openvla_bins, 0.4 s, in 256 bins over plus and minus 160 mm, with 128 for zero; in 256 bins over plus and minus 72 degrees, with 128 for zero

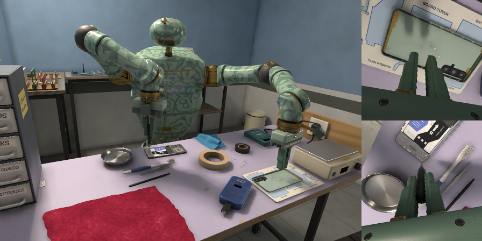R -113 42 788, -6 94 33, 96 14 -23, 11. L 336 146 722, -3 96 28, -80 14 -58, 12. Base. Camera 419, 5 -94 -34

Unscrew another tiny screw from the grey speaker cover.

128 128 128 123 212 158 0 128 128 128 128 128 128 28 128 128 128
